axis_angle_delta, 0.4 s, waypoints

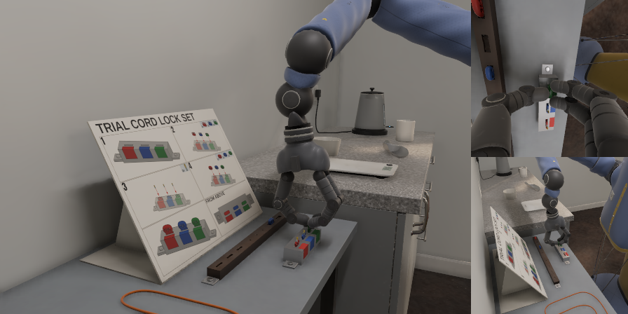R 479 113 41, -17 -5 -98, -95 -27 17, 0, tips 0 -12 159, 15 11 160, -15 11 160. Camera 47 806 334, 67 -72 -18, -73 -69 1

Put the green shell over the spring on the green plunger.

position: -0.1 0.1 -0.2; thumb: 0.0 0.7 -0.4; index: 0.0 -0.8 -0.5; middle: 0.0 -0.7 -0.3
